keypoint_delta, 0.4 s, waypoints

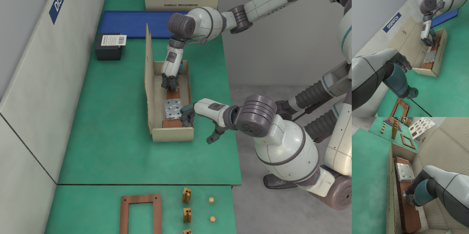R -15 935 858, 0 100 0, -47 0 -88, 0, tips 20 48 153, 31 66 156, 6 63 155. L 74 784 529, -25 97 0, 71 18 -68, 69, tips 21 -13 153, 30 -103 155, 6 -103 154. Base. Camera 1790, 0 80 59, 100 0 0

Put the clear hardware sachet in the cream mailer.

R500500501523500543477500456t501471501i498529500m500529500 L499500500498499503504501497t500501500i500501499m499500500 B500500500
